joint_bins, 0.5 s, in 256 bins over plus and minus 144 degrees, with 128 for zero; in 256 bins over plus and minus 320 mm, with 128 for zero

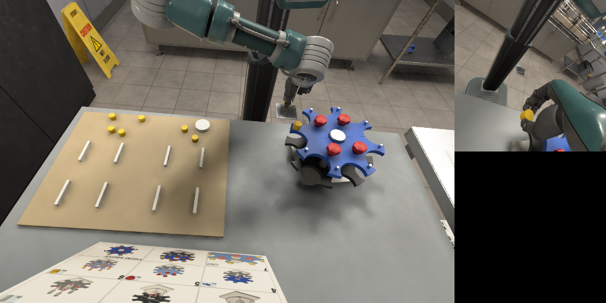R joints 88 44 -108 116 118 -69 -90, 325 -67 160, 0 -1 -100, -88 48 -1, 13, tips 15 32 124, 23 59 126, 6 61 125, -9 40 58, -21 40 52. Torso joints 825. Base. Camera 808 -357 611, -58 13 -81, 17 98 4

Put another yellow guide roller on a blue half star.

129 121 130 124 130 132 137 0 128 128 128 128 128 128 128 128 128 128 129 127 128 128 127 127 128 128 128
